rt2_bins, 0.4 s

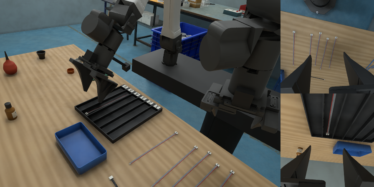R 470 -297 73, 62 -1 -79, 0 100 -1, 75. L 358 82 162, 0 6 -100, -22 97 6, 75. Camera 762 145 439, -63 -54 -56, -69 72 8

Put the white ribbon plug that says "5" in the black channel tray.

0 76 128 148 128 128 128 0 128 128 128 128 128 128 0
